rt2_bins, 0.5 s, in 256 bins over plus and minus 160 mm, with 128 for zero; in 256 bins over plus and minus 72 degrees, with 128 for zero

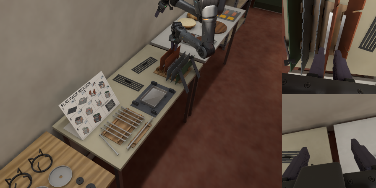R 336 -417 344, 34 -20 -92, -50 -87 0, 94. L 201 -22 224, 3 -1 -100, 87 -50 3, 22. Base. Camera 361 1755 1389, 5 -72 -69, -100 -7 0

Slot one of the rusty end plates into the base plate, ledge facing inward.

0 128 128 128 128 128 128 0 129 128 100 128 128 128 196 128 128 128
